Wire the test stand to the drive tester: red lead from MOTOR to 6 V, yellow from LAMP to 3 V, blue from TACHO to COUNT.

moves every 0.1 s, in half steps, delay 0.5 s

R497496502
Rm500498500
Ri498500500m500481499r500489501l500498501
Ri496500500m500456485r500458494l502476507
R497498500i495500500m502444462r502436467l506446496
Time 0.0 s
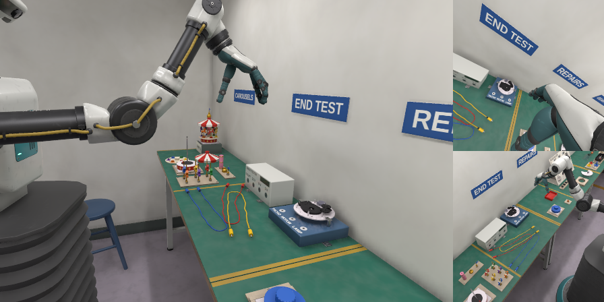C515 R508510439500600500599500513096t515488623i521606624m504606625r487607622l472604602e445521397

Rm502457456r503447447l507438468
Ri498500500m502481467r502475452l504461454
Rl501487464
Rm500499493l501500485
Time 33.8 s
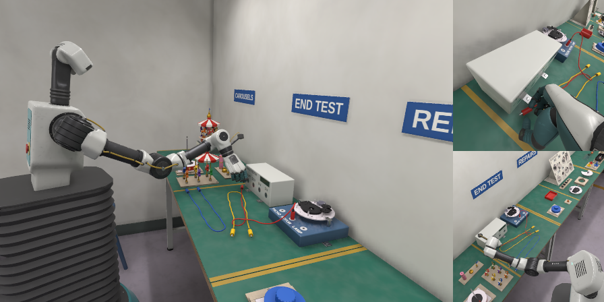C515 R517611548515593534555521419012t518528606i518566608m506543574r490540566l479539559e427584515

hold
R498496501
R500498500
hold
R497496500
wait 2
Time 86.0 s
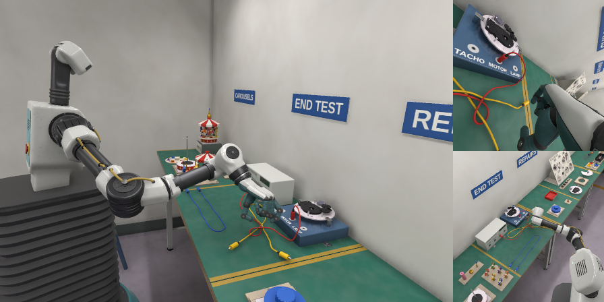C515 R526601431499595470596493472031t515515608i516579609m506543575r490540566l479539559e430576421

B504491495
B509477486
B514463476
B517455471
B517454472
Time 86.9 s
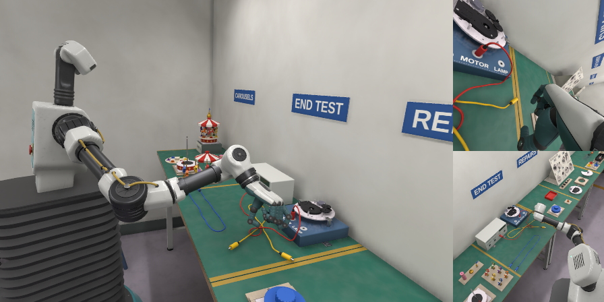C515 R532601416497595470594493466031t515515608i516579609m506543575r490540566l479539559e435577415

hold
hold
hold
hold
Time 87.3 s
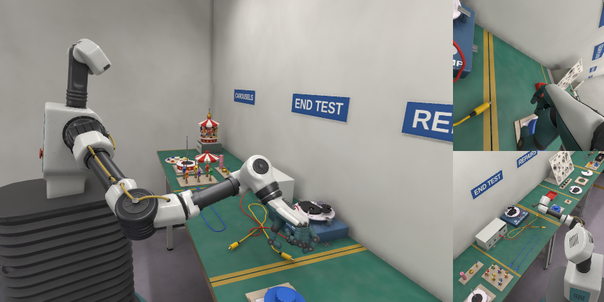C515 R541602397494595471592493461031t515515608i516579609m506543575r490540566l479539559e444576399

R498496501502500499500
hold
hold
hold
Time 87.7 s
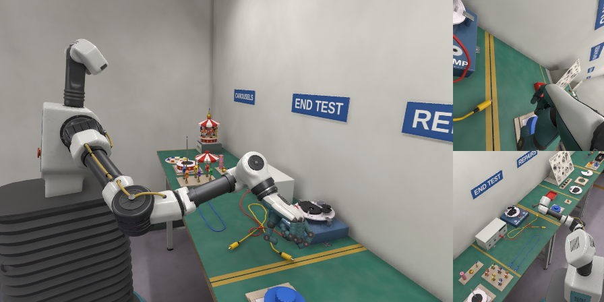C515 R539601399495595470592493461031t515515608i516579609m506543575r490540566l479539559e443577400

R497496500
R497498502503506498500t502510498i502490499
R497500507507518493500t502512498i502489499
R499504508510530490500i501490499
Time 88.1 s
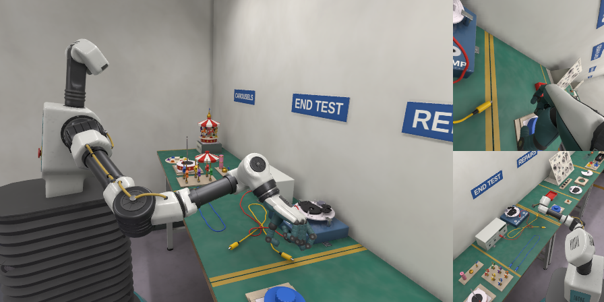C515 R539601398495596471592493461031t515515608i516579609m506543575r490540566l479539559e443577399

R498504504513536488500t501506499i500495499
R497506500513538488500t500501499i501494498m500500499r500500499
R496506495512538486500t499495500i500498500m500500499
R496506498513538488500t500499500m500501500
R497506500512538486500t500505499i500495499m500500499
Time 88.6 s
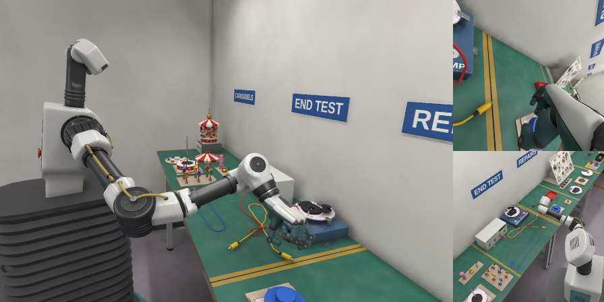C515 R539601399495596473590492457021t517522607i517572608m506543575r490540566l479539559e444578401

R497508502511538487500t502517494i503486493m500500497r500500497l500501498
R497510502511540487500t500502499i500499499m500500501r500500501l501500500
R495508504511540487500t500497501i499506502r500500501l500500501
R495506504509538489500m500500502
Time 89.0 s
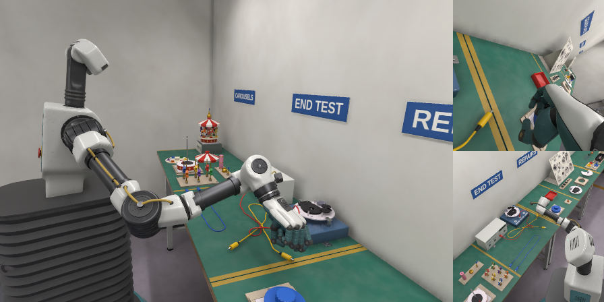C515 R540603400498599483575490435013t517526606i518565607m506543574r490540566l479539559e446582406

R495508506508538487500
R494508509508538487500t500499501
R494506512508540487500
R495506514506540488500
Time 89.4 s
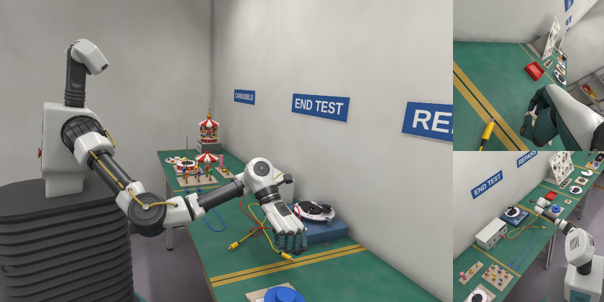C515 R540606400503600491554491416000t518535603i519556603m506543572r490540564l479539558e448585412

R494506516505540486500
R493506517503540488500
R491504519502540486500
R492502523502538486500
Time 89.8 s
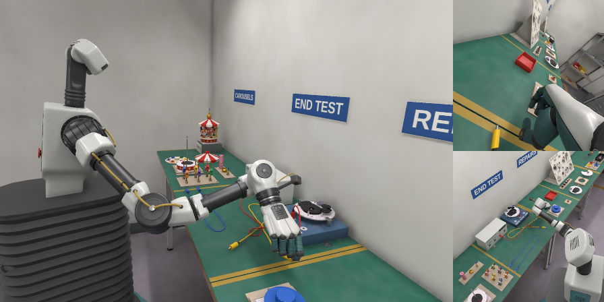C515 R540608401510599496529493405012t517528606i517566608m506543574r490540566l478539560e450588418

R492500526499538486500
R491500529499540486500
R492498533499540486500
R490498534497538485500
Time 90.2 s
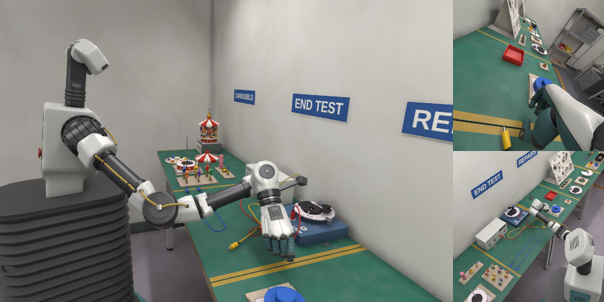C515 R540610404518598496501495400012t517528606i517566608m506543574r490540566l478539560e453589426

R491496536494538485500
R492498537494538485500
R494502536494536485500
R497514530493530487500
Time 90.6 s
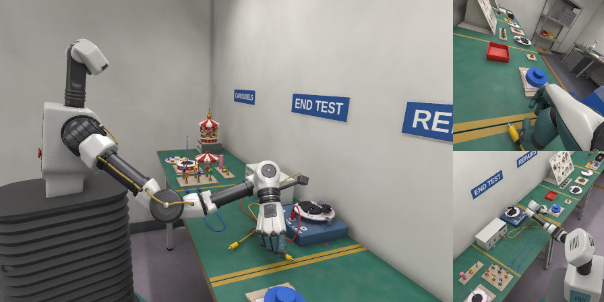C515 R539611409526596490474497404012t517528606i517566608m506543574r490540566l478539560e455590434

R498516518493522490500
R501510509496512495500
hold
hold
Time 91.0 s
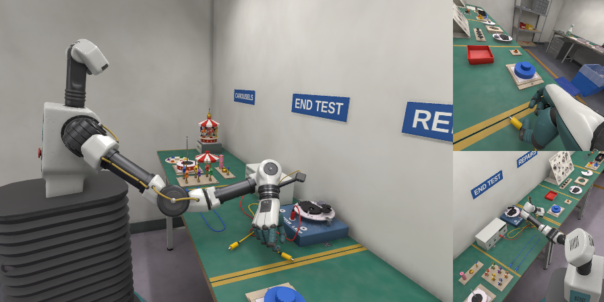C515 R538611415532593480449499414012t517528606i517566608m506543574r490540566l478539560e458589444

hold
R494496499499500498500
hold
hold
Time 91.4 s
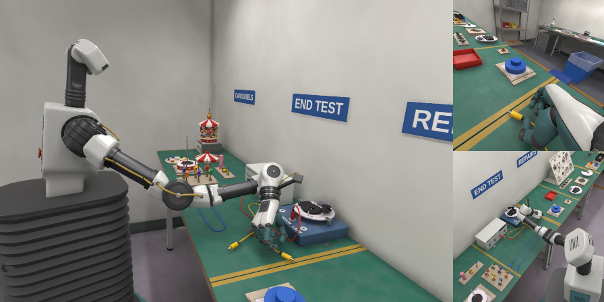C515 R538614419534589471436499423012t517528606i517566608m506543574r490540566l478539560e460587451

hold
R509502491502502499500
R519510482
R519518482502502499500
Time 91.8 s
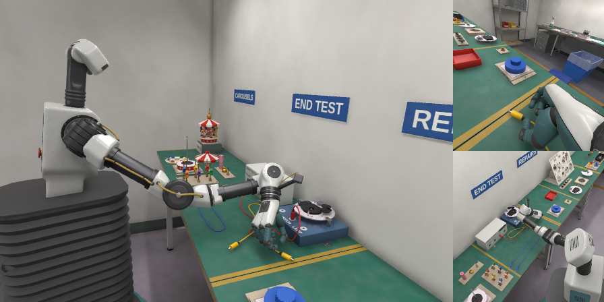C515 R538614419534589470436500424012t517528606i517566608m506543574r490540566l478539560e460587451

R511524487500502500500
R504524495
R499518498
R498510501500500497500
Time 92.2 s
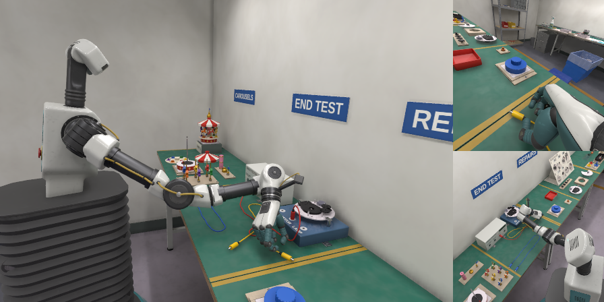C515 R540615418535589471435500424012t517528606i517566608m506543574r490540566l478539560e460587451

R496504501
R496500501
hold
Rt500505500i501496500
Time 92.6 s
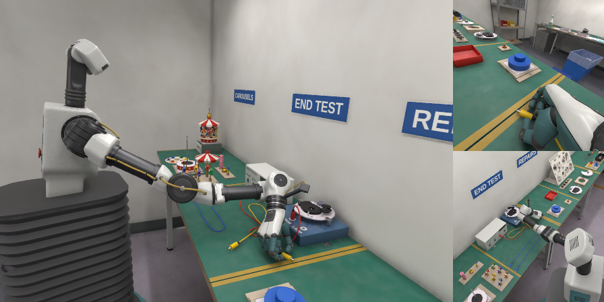C515 R542621416534589470434500425012t517528606i517566608m506543574r490540566l478539560e463582453

hold
Ri500496500
Ri500496500
Ri500496500
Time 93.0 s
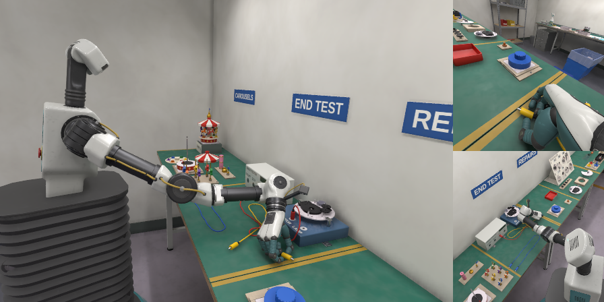C515 R543622416535589470434501425012t518528606i518566607m506543574r490540566l478539560e462582453

Rt499502500i500496501
Rt499500500i500498500
Rt499501499i500498499r500500499l501500499
Rt500504498i501496498m500500497r500500497l501500497
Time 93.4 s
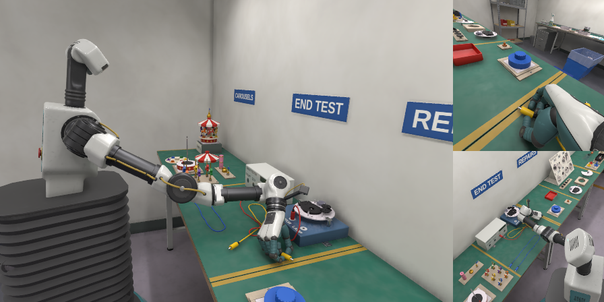C515 R543622416535589470434501425005t518532606i518562607m506543574r490540566l478539560e462582453

R496492501
R496482501m500500497r500500497
R496474501t500503499m500500497r500500497l500500498
R496472501t500502499i500498499m500500497r500500497l500500498
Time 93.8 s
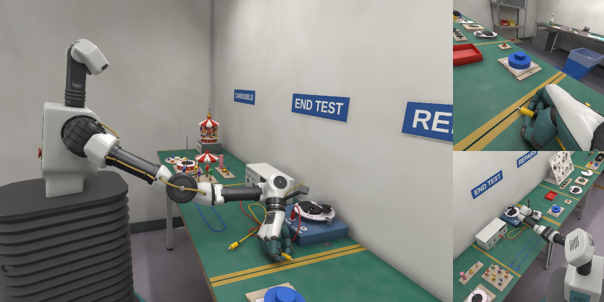C515 R542622416535589470434501425003t518533607i518559608m506543574r490540566l478539560e463582453

R496480501m500500497r500501498l500501498
hold
R497494500
hold
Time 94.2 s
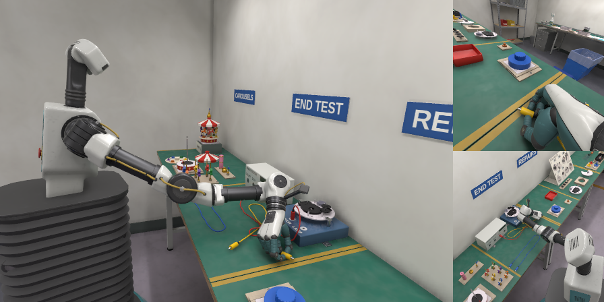C515 R543620416535589471434501425002t517533606i519558607m506543571r490540563l479539557e462582453

hold
hold
R496480501500496500500i500497499
R495462504500492500500t500502499m500501499r499501499l500500499
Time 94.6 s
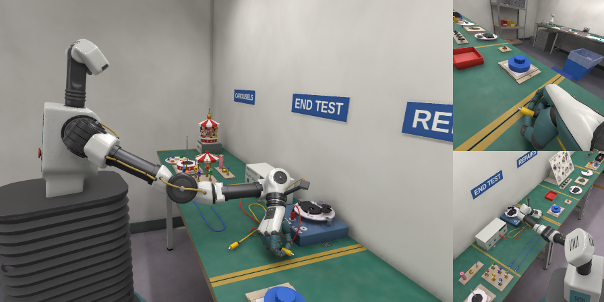C515 R542618416535589471434501425002t517534606i518559607m507543568r490541560l479540555e463582452

R497444507500482500500
R499438513500474500500r500501498l500501499
R501434519500470500500i501496498m500500499
R499436523500470500500
R496446525500474500500
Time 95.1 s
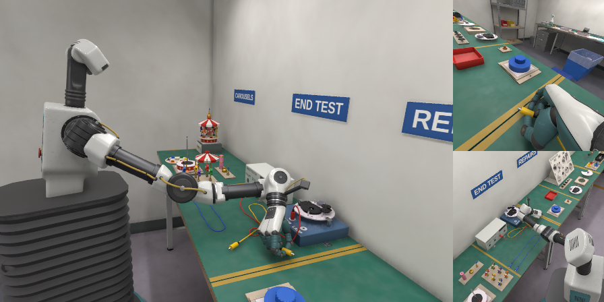C515 R543617416535589471435501424002t517534606i518559607m507543567r490541560l479540555e463582452

R495460524500480500500
R496478515500488500500
R497490507
hold
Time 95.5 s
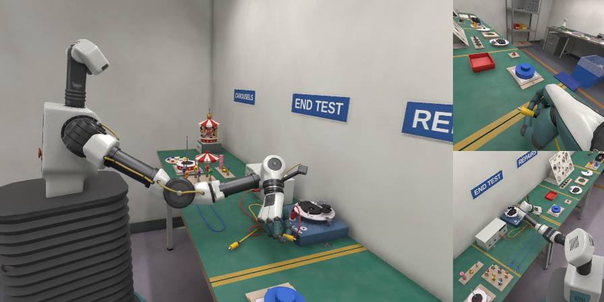C515 R543606418539589477447501415003t517534606i518559608m507544566r490542559l478541553e461585449

hold
hold
B500501500
B497508502
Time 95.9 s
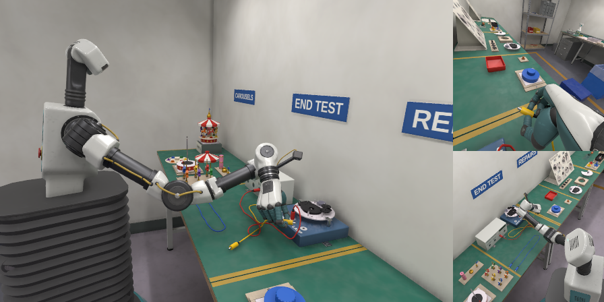C515 R543598423542589483460501408002t517534606i519558607m507544566r490542559l478541553e460587448

B493522505
B489537508
B486546509
B485549510
B486545509
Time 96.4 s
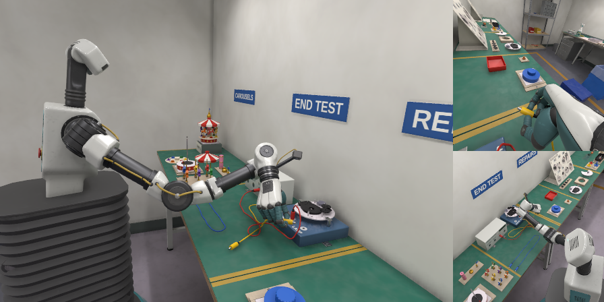C515 R543598423542589483460501408002t517534606i519558607m507544566r490542559l478541553e460587448

R503502493500500500500 B490534507
B495518504
hold
hold
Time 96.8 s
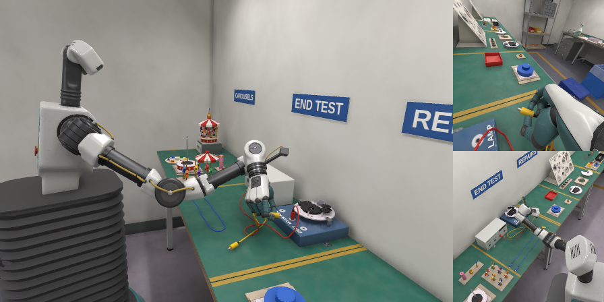C515 R533598436542589484462501407002t517534606i519558607m507544566r490542559l478541553e449587459

hold
hold
hold
hold
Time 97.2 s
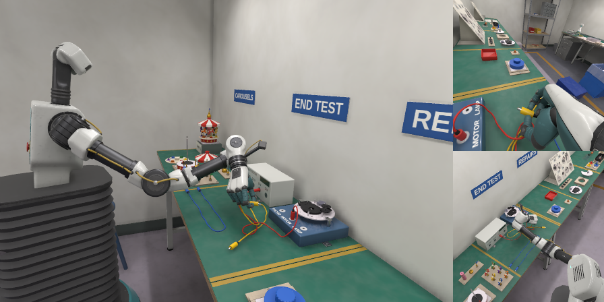C515 R521597450543589484464500407002t517534606i519558607m507544566r490542559l478541553e438587471

hold
hold
hold
hold
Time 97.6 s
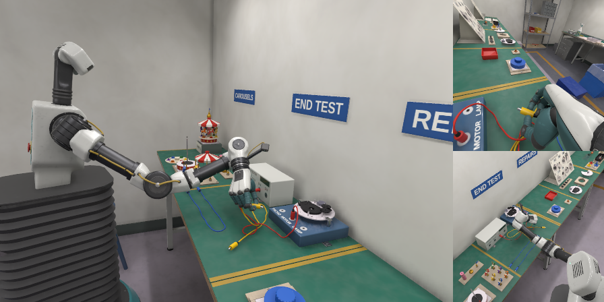C515 R523599448542589484464501407002t517534606i519558607m507544566r490542559l478541553e438587470

R495494504
R490494524
R486494549502496499500
R483494572507486500500
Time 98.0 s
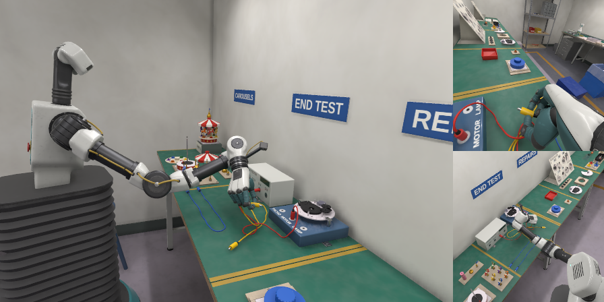C515 R523598449543589484464501407002t517534606i519558607m507544566r490542559l478541553e438587470

R484494581513476501500
R489498577517468503500
R493502569517464503500
R498506566518462502500
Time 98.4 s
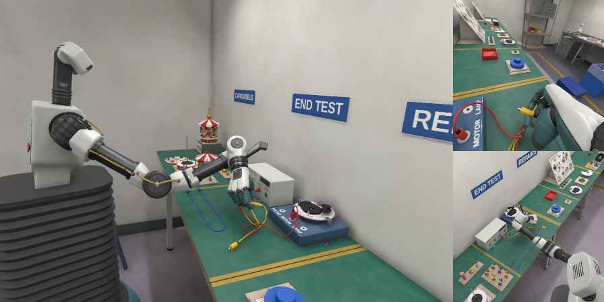C515 R522598450543589484464501407002t517534606i519558607m507544566r490542559l478541553e438587471

R500512564518462502500
R502516565518464502500
R505522565518464502500
R508526563520464500500
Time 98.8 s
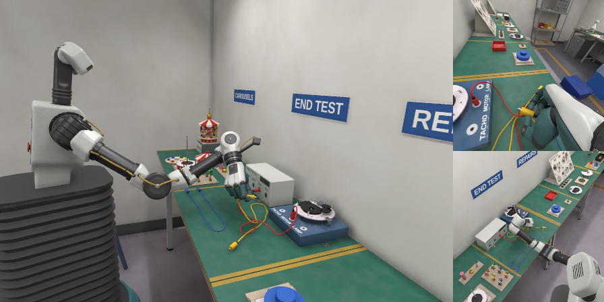C515 R520598466543590497478508403002t517534606i519558607m507544566r490542559l478541553e436591476

R513532562518464502500
R526538567516468501500t501503499m500500499l500500499
R537544572513476501500t501502499r499500499
R543536560507486500500t501503499
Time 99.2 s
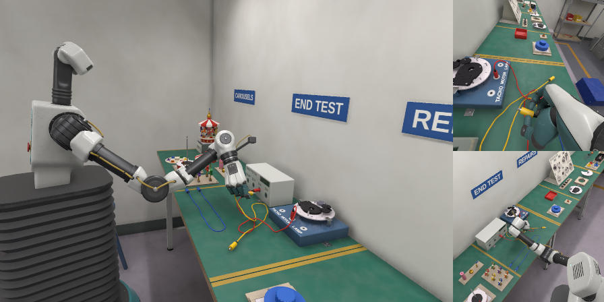C515 R520601479540590519503519402002t517534606i519558607m507544566r490542559l478541553e433594477

R540524538t501504498i501496498r500501499
R526508518i501495498m500501499r500501499l500500499
R512500506t501505497i501494497m500501498r500501498
R501496502502500499500i500495498l500501499
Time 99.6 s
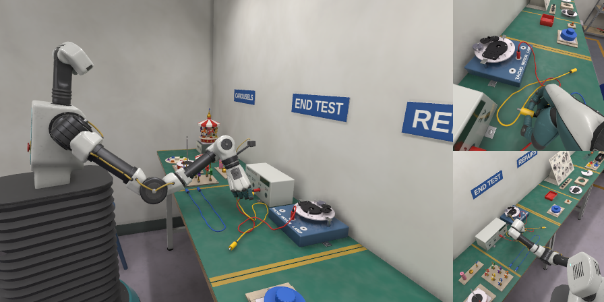C515 R523608493532587538525531408002t517534606i519558607m507544566r490542559l478541553e432596479

Rt500503499i500497499r500500499
Rm500500501r500500501l501500500
Rl501499501
Rm500499502
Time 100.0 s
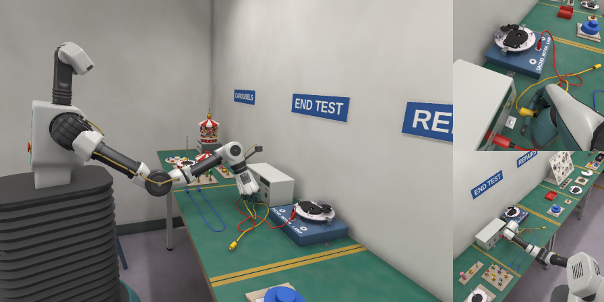C515 R531614502529586543531534411002t517534606i519558607m507544565r490542557l478541552e434591486

hold
hold
hold
hold
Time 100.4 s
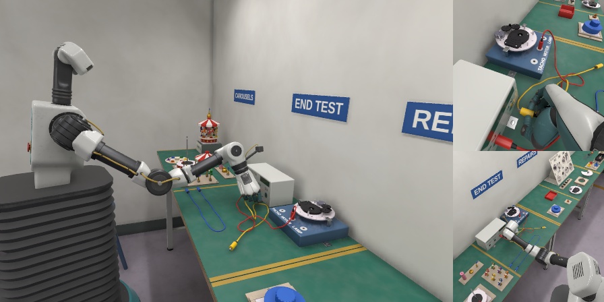C515 R532614502529585543531535411003t517534606i518558608m507545563r490543556l478542551e434591487

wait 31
R501494502500504497500t501504498i501495498
R504494502501508494500m500500499
R505494504501508494500t501505498r500500499
R507496503502506496500m500501498l500501499
R508496504
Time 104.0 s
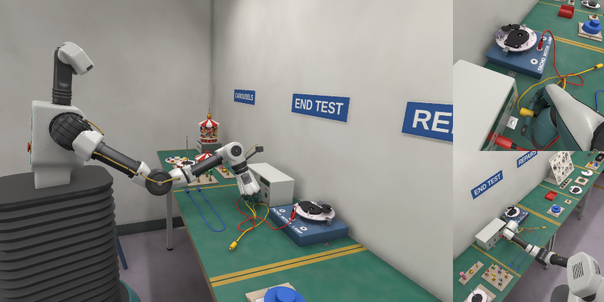C515 R532614502529585543531534411002t517534606i518558608m507544565r490543557l478541552e434591487

R510496503
R509494506
R508494504
R505496504
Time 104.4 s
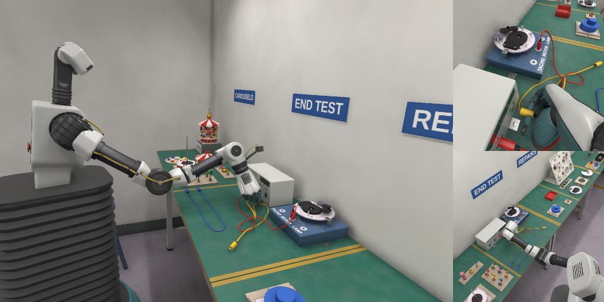C515 R533614503533584543528534410002t517534606i519558608m507544564r490543557l478541552e434591487

Rt502506497i501494497
Rt502507497i501493497
Rt502508497
Rt502509496i501491496r500501499
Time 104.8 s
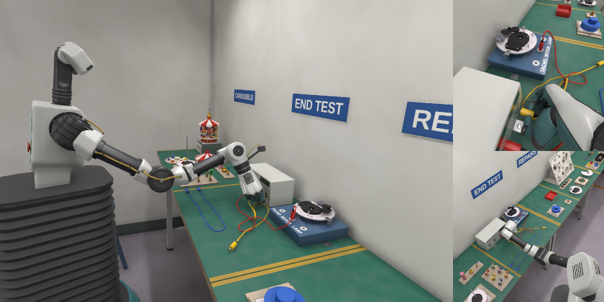C515 R535614503534584543527535410003t517534606i519558608m507545563r490543557l478542551e435589489

hold
Rt503510496i502490495
hold
hold
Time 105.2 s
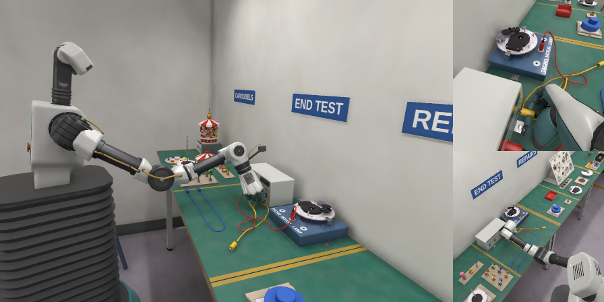C515 R536614503534584543527535410002t516534606i519558608m507545563r490543556l478542551e436588489

R505494506t503517491i503484490m500500501r500499501
R509494513t505525483i506476482l501499501
R513492515t506528480i506474479
R514492517m500500499
R517490517r499501499l500501499
R517490517
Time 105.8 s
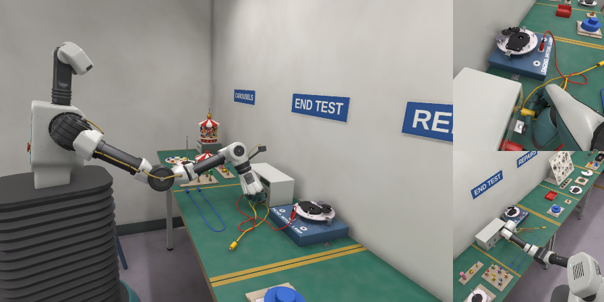C515 R536614503534584543527535410001t516535606i519558608m507545563r490543556l478542551e436588489

R511490515
hold
R503494508
R497494502
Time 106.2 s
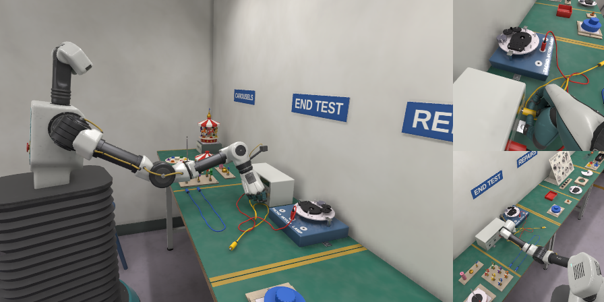C515 R538614504534584542527534410000t514537605i518558607m507545563r490542557l479541552e437585491

R497494502
R498494504
hold
hold
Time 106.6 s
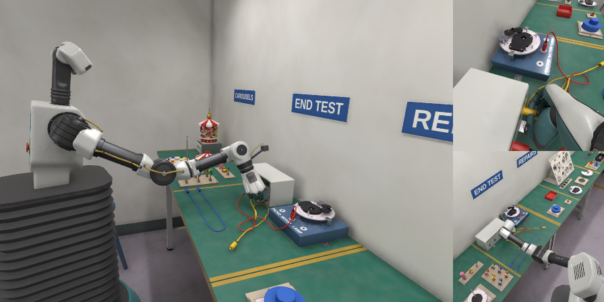C515 R538614505534584542526534410000t513538604i518559607m507545563r489543556l478542551e438583492

R496494505
R495494504
hold
hold
R495494504
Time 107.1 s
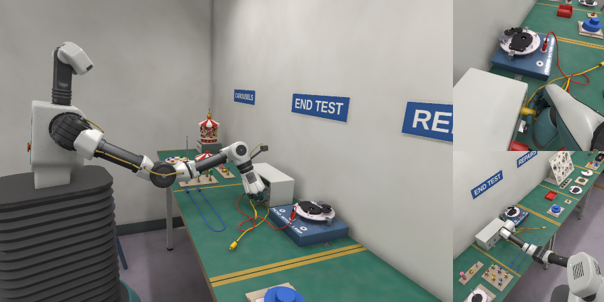C515 R538614505534584542527534410000t514538605i518559607m507545563r489543556l478542551e437585492

hold
hold
Rt506523484i506475482m500500501l500500501
R498494504t504512493i503486492m500499505r500500503l501498502
Rt503496500i500501499m500498508r501496506l501499504
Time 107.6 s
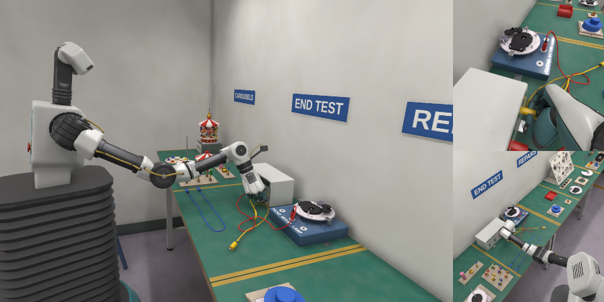C515 R538614505534584543527535410000t515538605i518559607m507545563r489543556l478542551e437585491

Rt502491502i499507500m500500506r501496507l501498504
R496492501t502490502i499508500m500501504r500498507l500499503
R492486496i499507501m500501503
R484466482t500497500i499503500m500499504r500501504l500500502
